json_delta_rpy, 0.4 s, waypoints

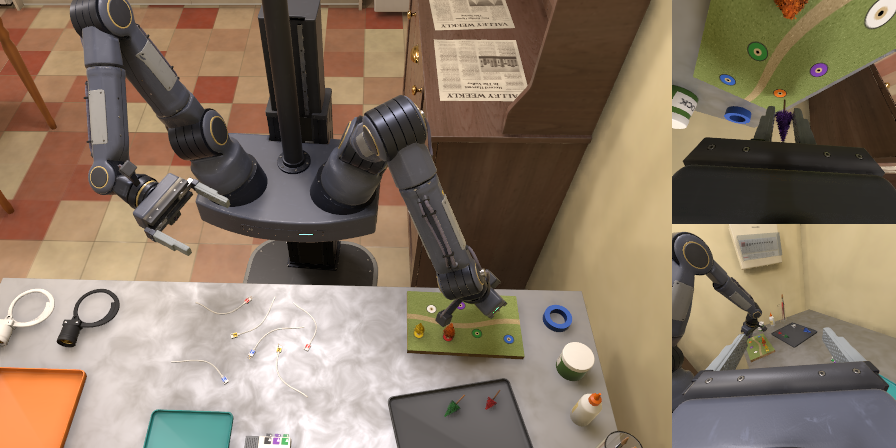R 398 -78 1133, 39 92 -7, 92 -39 -7, 110. L 338 498 863, -36 42 -84, -77 -64 1, 26. Camera 1019 265 1962, -61 -9 -79, -12 99 -3

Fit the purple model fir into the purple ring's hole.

{"right": {"position": {"x": 0.2, "y": -0.7, "z": -0.5}}, "left": {"position": {"x": -2.0, "y": -56.9, "z": -12.3}, "rotation": {"roll": 0.4, "pitch": -0.5, "yaw": -0.3}, "grip": 0.00}}
